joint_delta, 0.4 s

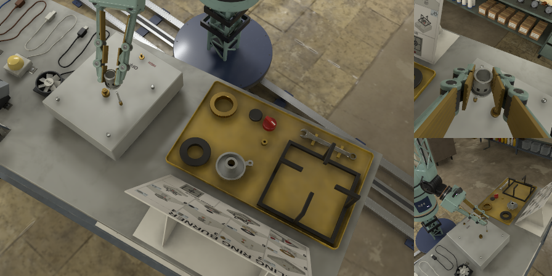R joints -4 37 144 -26 -52 0, 725 161 992, 68 39 -62, 49 -87 0, 30. Torso joints 149. Camera 1026 701 1833, -34 -26 -90, -64 77 2

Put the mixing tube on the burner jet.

R551540493469471476470
